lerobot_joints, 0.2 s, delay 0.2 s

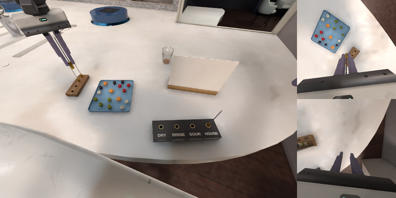R joints -66 147 60 42 115 -95 -162, 599 -395 177, 0 0 -100, -24 -97 0, 30. L joints 126 75 -108 91 -81 107 -104, 416 479 189, 0 1 -100, -87 50 0, 11. Torso joints 399. Base. Head 20 51. Camera 142 26 443, 60 22 -77, 34 -94 0
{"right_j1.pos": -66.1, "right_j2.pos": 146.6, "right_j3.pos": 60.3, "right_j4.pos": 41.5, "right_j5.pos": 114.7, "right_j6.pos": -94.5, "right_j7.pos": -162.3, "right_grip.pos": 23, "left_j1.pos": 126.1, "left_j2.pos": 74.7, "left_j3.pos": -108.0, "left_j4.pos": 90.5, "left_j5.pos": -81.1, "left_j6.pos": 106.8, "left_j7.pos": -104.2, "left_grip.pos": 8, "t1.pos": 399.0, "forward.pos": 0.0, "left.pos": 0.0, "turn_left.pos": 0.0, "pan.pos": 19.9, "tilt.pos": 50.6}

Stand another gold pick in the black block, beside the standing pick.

{"right_j1.pos": -66.2, "right_j2.pos": 146.5, "right_j3.pos": 60.3, "right_j4.pos": 41.7, "right_j5.pos": 114.7, "right_j6.pos": -94.3, "right_j7.pos": -162.2, "right_grip.pos": 23, "left_j1.pos": 124.5, "left_j2.pos": 69.6, "left_j3.pos": -108.3, "left_j4.pos": 104.1, "left_j5.pos": -75.0, "left_j6.pos": 100.9, "left_j7.pos": -85.7, "left_grip.pos": 0, "t1.pos": 400.3, "forward.pos": 0.0, "left.pos": 0.1, "turn_left.pos": 0.0, "pan.pos": 19.8, "tilt.pos": 50.6}
